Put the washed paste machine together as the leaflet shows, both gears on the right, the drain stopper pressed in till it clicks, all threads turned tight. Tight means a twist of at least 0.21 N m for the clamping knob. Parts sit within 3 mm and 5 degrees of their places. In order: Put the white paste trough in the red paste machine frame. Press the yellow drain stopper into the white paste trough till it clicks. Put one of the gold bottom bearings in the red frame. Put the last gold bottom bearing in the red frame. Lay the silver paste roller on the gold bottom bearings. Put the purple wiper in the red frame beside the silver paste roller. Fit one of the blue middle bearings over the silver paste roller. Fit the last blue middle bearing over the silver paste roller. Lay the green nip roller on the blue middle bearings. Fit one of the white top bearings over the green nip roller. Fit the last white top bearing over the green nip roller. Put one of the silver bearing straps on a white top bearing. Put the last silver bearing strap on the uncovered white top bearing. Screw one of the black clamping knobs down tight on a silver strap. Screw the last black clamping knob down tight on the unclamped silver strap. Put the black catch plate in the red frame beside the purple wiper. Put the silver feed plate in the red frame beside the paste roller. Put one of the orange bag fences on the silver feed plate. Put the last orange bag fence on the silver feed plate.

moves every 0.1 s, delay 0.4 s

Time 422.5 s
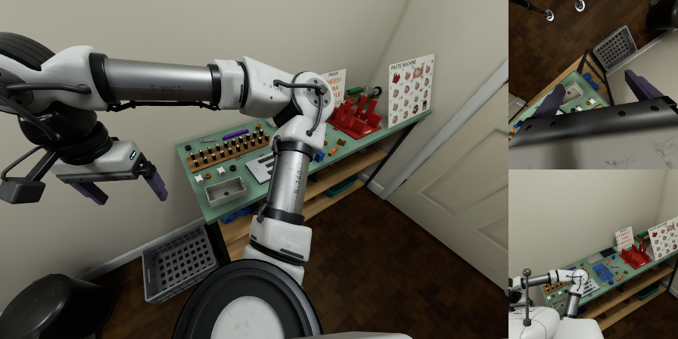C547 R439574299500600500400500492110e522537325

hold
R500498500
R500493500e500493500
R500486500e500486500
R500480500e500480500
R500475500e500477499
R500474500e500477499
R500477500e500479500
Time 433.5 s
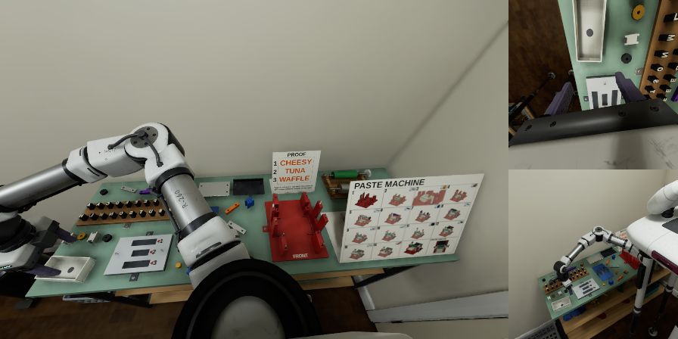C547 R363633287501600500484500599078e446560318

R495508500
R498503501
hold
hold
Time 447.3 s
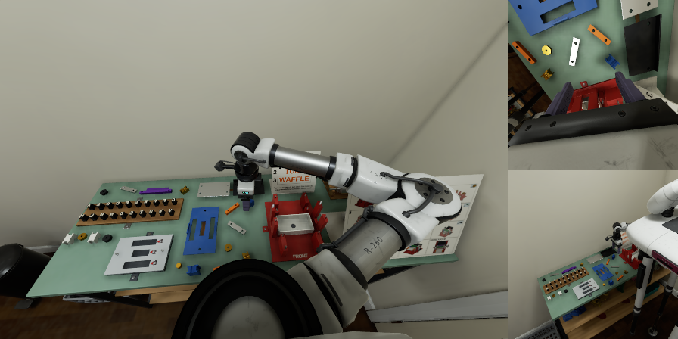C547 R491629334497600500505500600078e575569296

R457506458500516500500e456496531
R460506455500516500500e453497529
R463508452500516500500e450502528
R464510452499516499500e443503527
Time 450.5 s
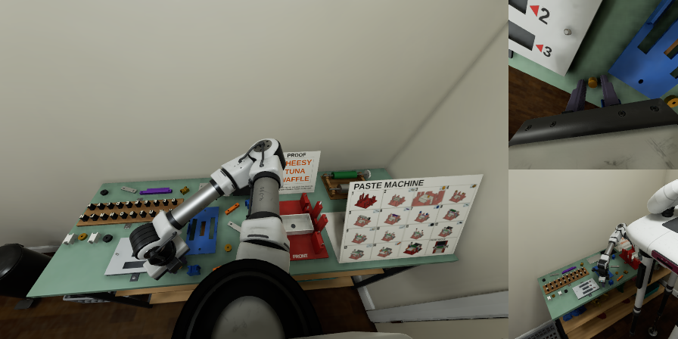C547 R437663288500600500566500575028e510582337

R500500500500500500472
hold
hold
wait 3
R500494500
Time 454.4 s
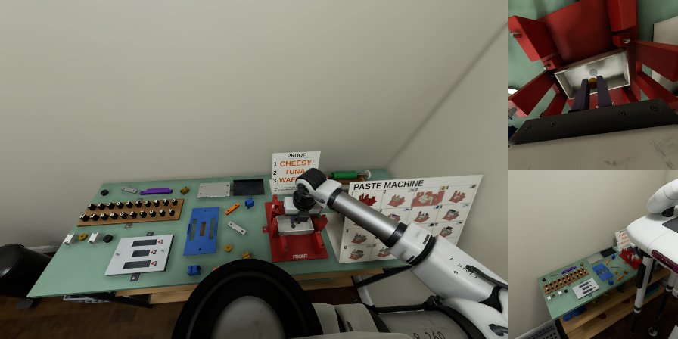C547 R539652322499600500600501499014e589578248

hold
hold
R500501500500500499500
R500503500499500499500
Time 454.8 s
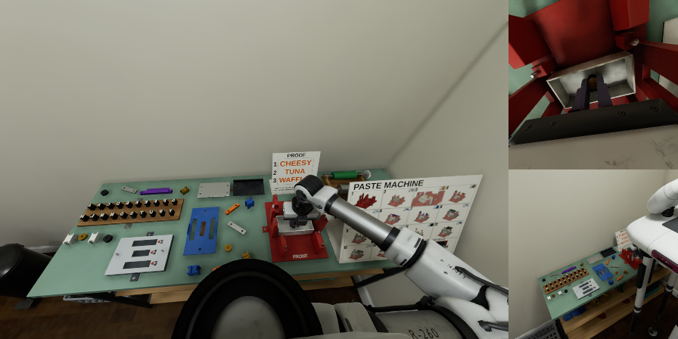C547 R539657322499600500600501499014e589581249

R500505499
R500506499
R500506500
R500505500
R500506500
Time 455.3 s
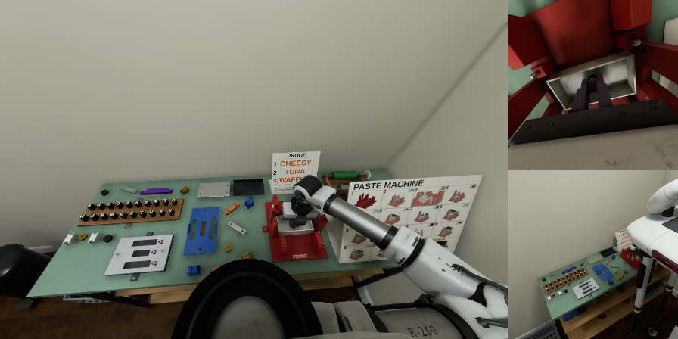C547 R539658322500600500600500499014e589581249

R500506500
R500508500
R500511500
R500513500
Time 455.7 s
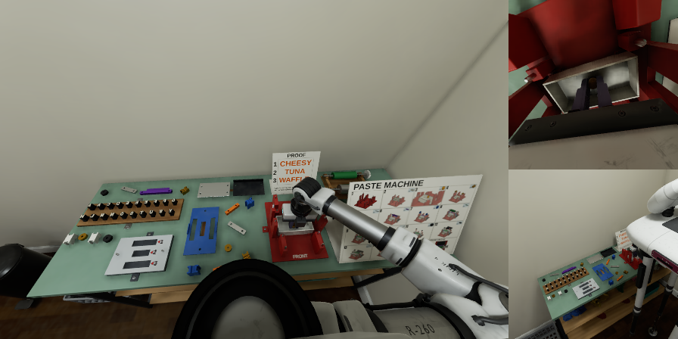C547 R539660322500600500600500499014e589582250

R500515500
R500516500
R500501501
hold
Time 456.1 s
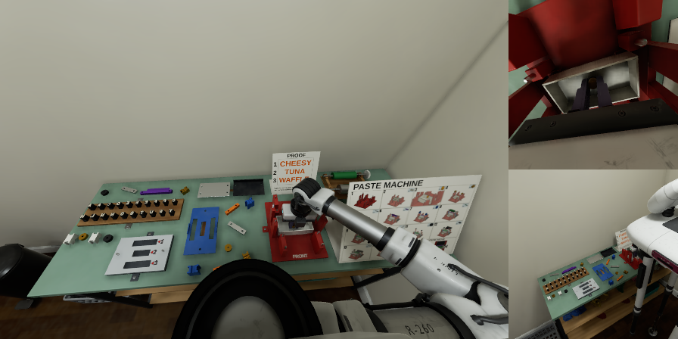C547 R539660323500600500600500499014e589583250

hold
R500501500
hold
hold
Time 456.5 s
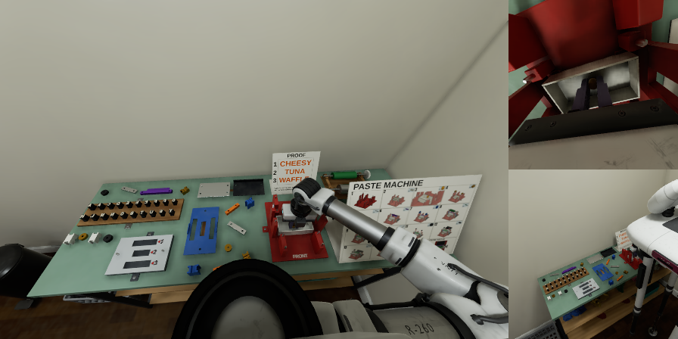C547 R539660322500600500600500499014e589582250

R500500500
hold
hold
hold
R500500500500500500510
R500500500500500500508
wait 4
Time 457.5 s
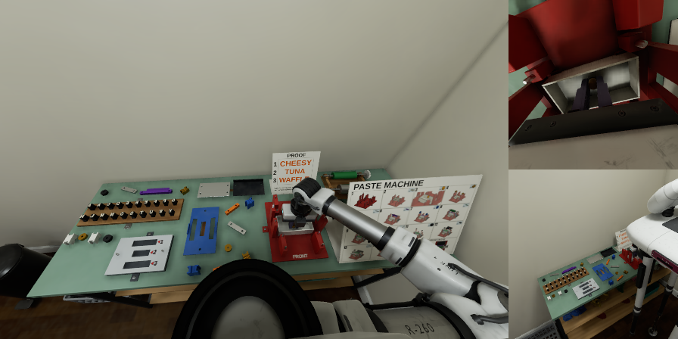C547 R539660322500600500600500499014e589582250

R500499500
R500491500
R500480500
R498465500500501499500
R495453501500503500500
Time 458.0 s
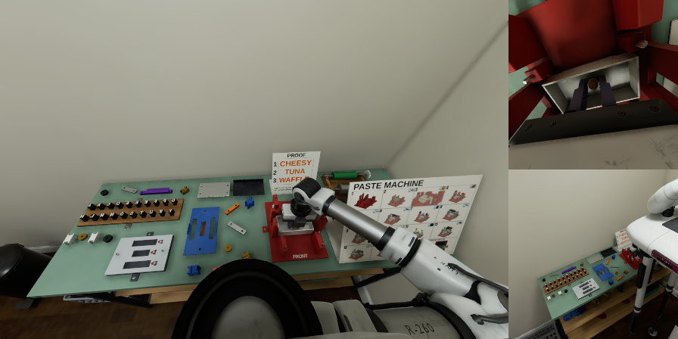C547 R539660322500600500600500499022e589582250

R488446504500505500500
R480445507500507500500
R466453512500508500500
R455465516499509500500
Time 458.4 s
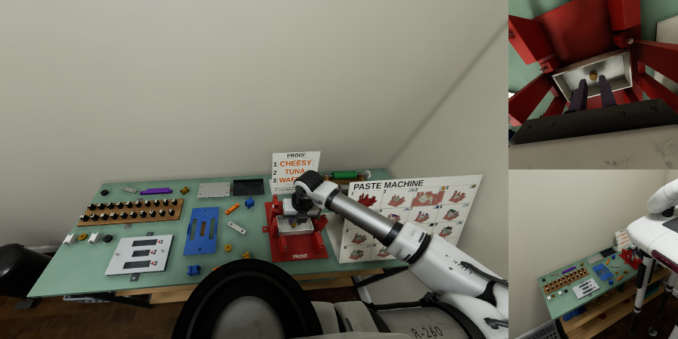C547 R538650322500600500600500498022e589578250

R446481519499510500500
R442494521500510500500e483495564
R441505521501510501500e476499565
R441511521500510501500e473502563
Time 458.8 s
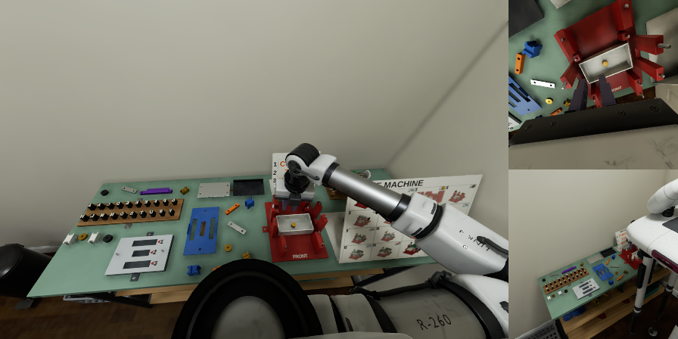C547 R528629326500600500599500488022e588566256

R442514520500510501500
R442514521501510500500
R442514521501510500500
R442514520500510500500
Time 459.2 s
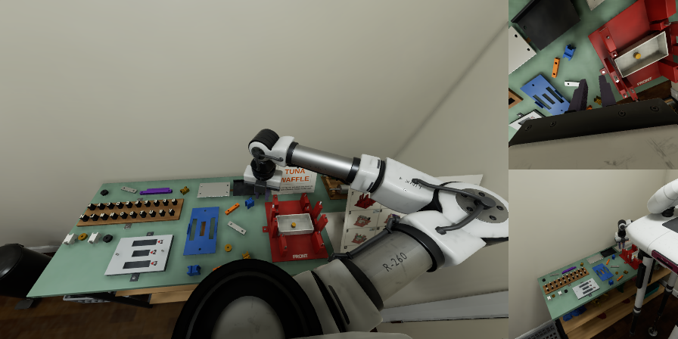C547 R505627334501600500596499474022e581562282

R442514520500510501500
R442514521501510501500
R442514521501510501500
R442514521501510500500e448515532
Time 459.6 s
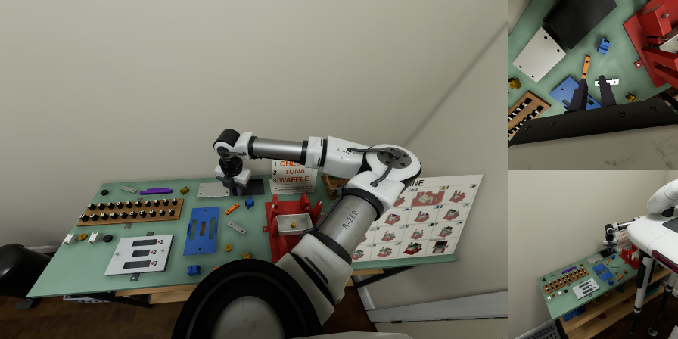C547 R481633343501600499592499460022e565563307

R443514520500510500500e445516528
R443514520500510500500
R444513520501508501500
R447513519501506501500
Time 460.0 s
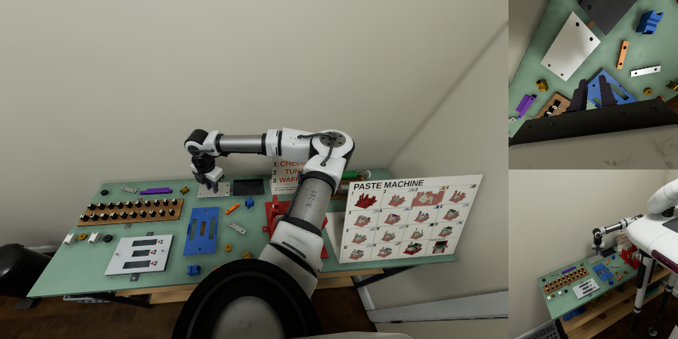C547 R457639352500600499585499447022e544566325

R455511517501504501500
R463510514501503500500
R475509510
R486510506
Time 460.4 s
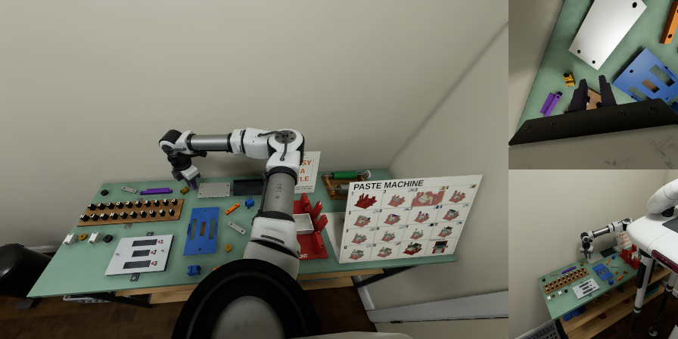C547 R433645360501600499578499437022e521572335

R496507503
hold
hold
hold
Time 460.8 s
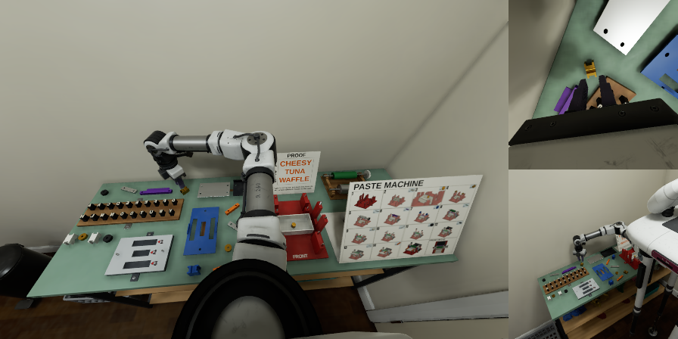C547 R420649365501600500575499434022e504576337

R501504501500500501511
R502508502
R502513501500501500500
R500516501500501500500
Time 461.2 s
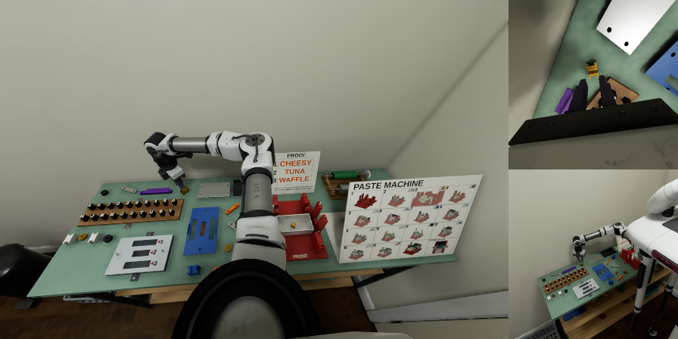C547 R419651365501600500575499434022e503577338

R499517500
R500516500
R500513500
R500510500
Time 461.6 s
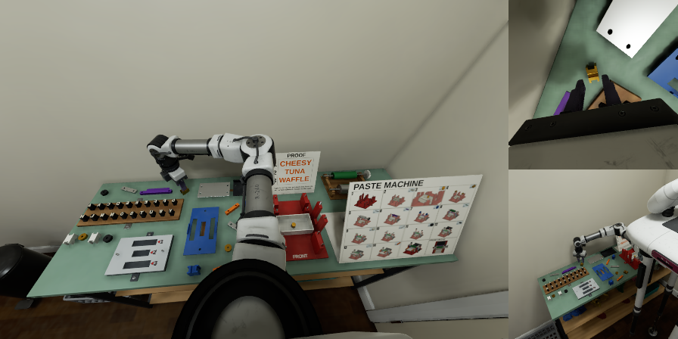C547 R420655366500600500575500433033e503579337

R500506500
hold
hold
hold
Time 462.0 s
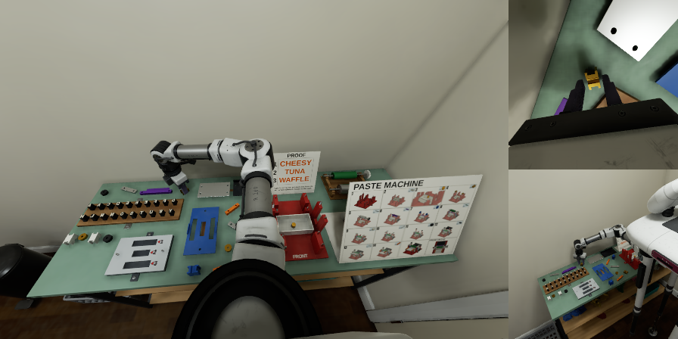C547 R419661366500600500575500433033e503582337

R500500500500501500478
hold
hold
hold
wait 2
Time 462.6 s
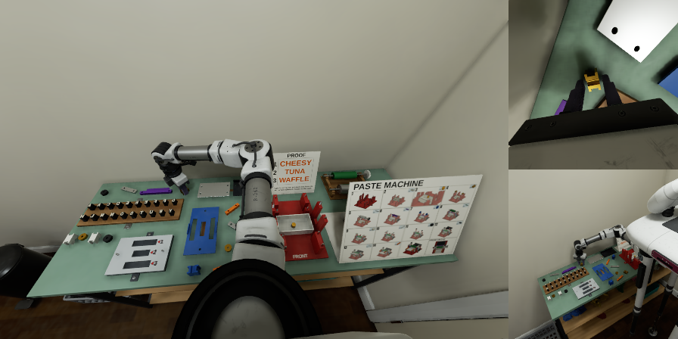C547 R419662366500600500574500433033e502583337

R501495500
R503486499
R511477495500498500500
R524472488500496500500
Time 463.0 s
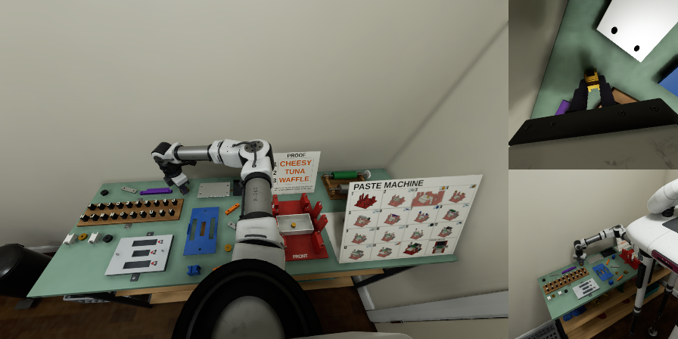C547 R419662366500600500574500433021e502583337

R538472482500494500500
R547473479499491500500
R550475477499488500500
R551477476499486500500
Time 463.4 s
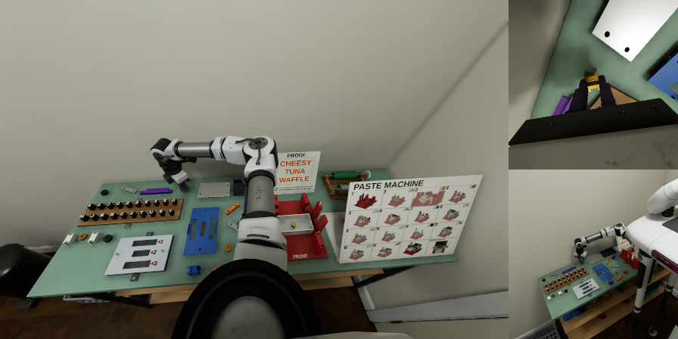C547 R423655364500600500575500434021e505580337

R552479475500486500500
R553480475500486499500e554490474
R553480475499486499500e550490471
R553480476499486500500
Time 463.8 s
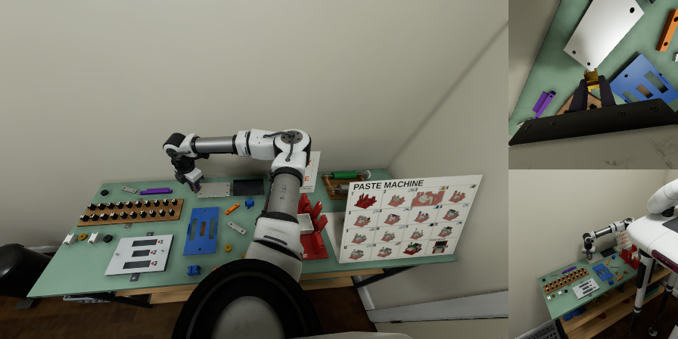C547 R441644355499600500584501445021e525572334

R553480476499487500500
R553481475500487499500
R553480475500486499500
R553480476499486500500
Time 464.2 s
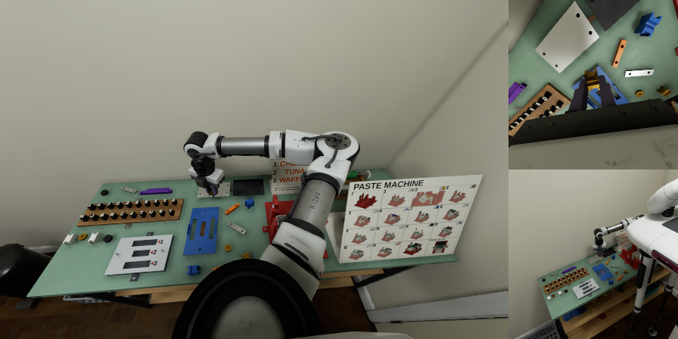C547 R463636345499600500593501463021e547567323

R553481476499486500500
R553483475499486500500e537503439
R552487476500487500500
R550493477500489499500
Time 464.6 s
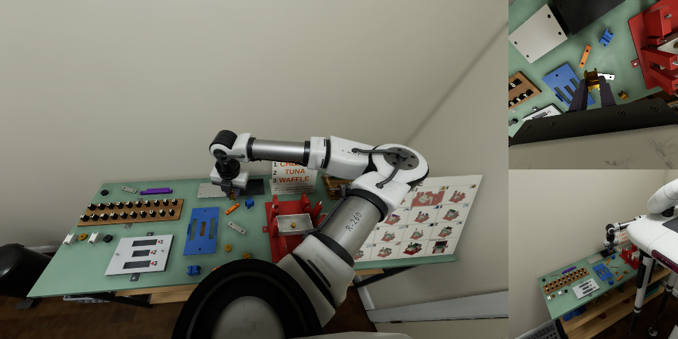C547 R485628335499600500598501481021e566562305

R543502480500492499500
R532512485499495500500
R520519491
R509519496
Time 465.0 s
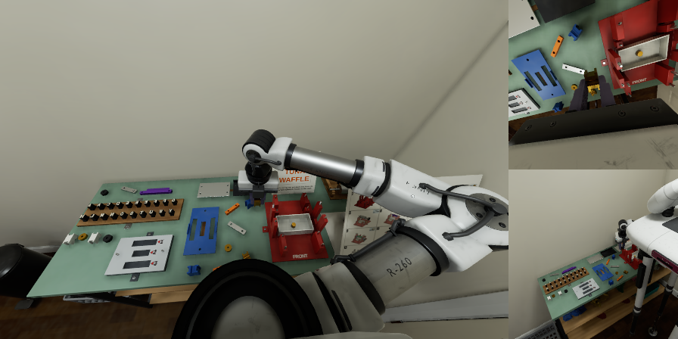C547 R506622325499600500600501500021e582562280

R503514499
hold
hold
hold
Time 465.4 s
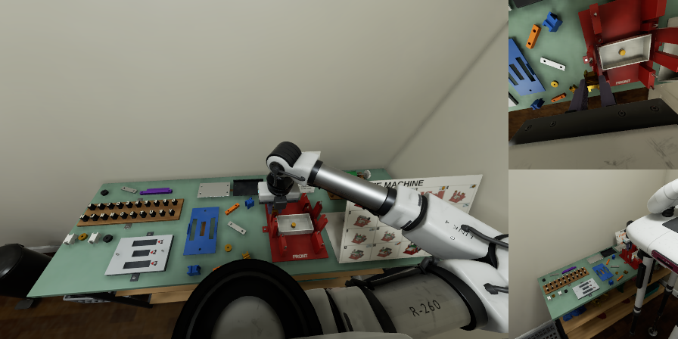C547 R518627319499600499600501506021e587567263

R500500501
R500500502501499499500
R500501502
R500503501
R500504501501500500500
